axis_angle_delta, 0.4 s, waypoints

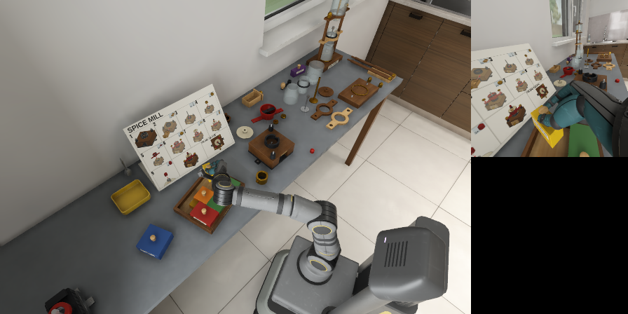R 563 -37 1008, 77 -12 -62, -14 -99 1, 5, tips 13 27 105, 13 53 106, 6 37 55. Base. Camera 183 461 1856, 29 -54 -79, -89 -46 -1

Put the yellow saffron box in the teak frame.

position: 3.7 14.1 -2.0; rotation: 0.00 0.01 1.00 30.5; gripper: 0.0; thumb: 0.0 0.8 -0.2; index: 0.1 -0.8 -0.2; middle: 0.0 0.0 0.0
base: 0.0 0.0 0.0
